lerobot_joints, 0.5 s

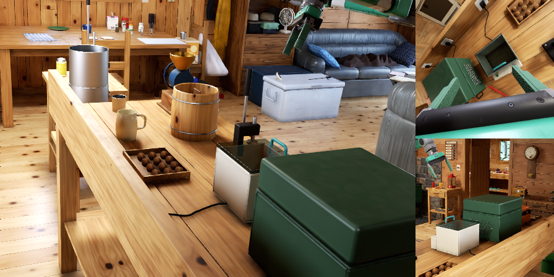R joints -9 84 79 146 98 76 13, 102 -342 494, -15 -47 -87, -52 79 -33, 110. Torso joints 455. Base. Camera 573 -1827 751, -41 84 -34, 88 46 8
{"j1.pos": -9.1, "j2.pos": 83.8, "j3.pos": 78.6, "j4.pos": 145.9, "j5.pos": 98.1, "j6.pos": 75.6, "j7.pos": 13.2, "grip.pos": 100, "t1.pos": 454.6, "forward.pos": 0.0, "left.pos": 0.0, "turn_left.pos": 0.0}

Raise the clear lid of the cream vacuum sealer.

{"j1.pos": -9.1, "j2.pos": 83.8, "j3.pos": 78.6, "j4.pos": 145.9, "j5.pos": 98.1, "j6.pos": 75.6, "j7.pos": 13.2, "grip.pos": 100, "t1.pos": 454.6, "forward.pos": 38.5, "left.pos": 51.6, "turn_left.pos": -4.5}
